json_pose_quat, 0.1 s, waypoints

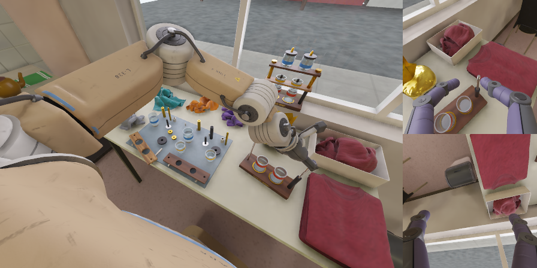R 460 -432 371, 40 -10 -91, 26 97 0, 126, tips 0 -74 146, 0 74 147. L 498 -63 232, 55 -53 -64, -70 -71 -2, 33, tips 0 25 146, 0 -25 146. Base. Head 36 48. Camera 91 44 628, 54 39 -74, 59 -81 0
{"right": {"position": [0.460, -0.432, 0.371], "rotation": [0.208, 0.127, 0.970, -0.025], "gripper": 0.126, "thumb": [0.000, -0.074, 0.146], "index": [0.000, 0.074, 0.147]}, "left": {"position": [0.498, -0.063, 0.232], "rotation": [0.153, 0.837, -0.348, 0.393], "gripper": 0.033, "thumb": [0.000, 0.025, 0.146], "index": [0.000, -0.025, 0.146]}, "base": [0.000, 0.000, 0.000], "head": [0.627, 0.837]}

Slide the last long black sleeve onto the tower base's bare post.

{"right": {"position": [0.460, -0.431, 0.371], "rotation": [0.204, 0.126, 0.971, -0.024]}, "left": {"position": [0.494, 0.016, 0.240], "rotation": [0.123, 0.863, -0.277, 0.404]}, "head": [0.614, 0.837]}
